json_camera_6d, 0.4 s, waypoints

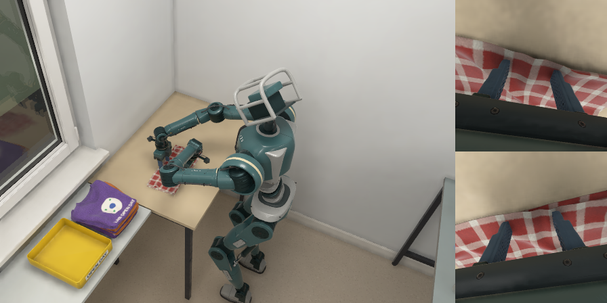R -338 63 2224, -2 72 70, 38 -64 67, 60. L -222 98 2200, -29 60 74, -38 64 -67, 60. Base. Camera 1649, 7 -71 -70
{"right": {"position": [-0.338, 0.063, 2.224], "rotation": [-0.924, -0.277, 0.264, 0.382, -0.640, 0.667], "gripper": 0.060}, "left": {"position": [-0.222, 0.098, 2.200], "rotation": [0.876, 0.481, -0.044, -0.383, 0.637, -0.669], "gripper": 0.060}, "base": [0.000, 0.000, 0.000]}

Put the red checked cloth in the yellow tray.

{"right": {"position": [-0.338, 0.066, 2.227], "rotation": [-0.924, -0.277, 0.264, 0.382, -0.639, 0.667], "gripper": 0.060}, "left": {"position": [-0.223, 0.100, 2.201], "rotation": [0.875, 0.484, -0.031, -0.376, 0.636, -0.674], "gripper": 0.060}, "base": [0.000, 0.000, 0.000]}
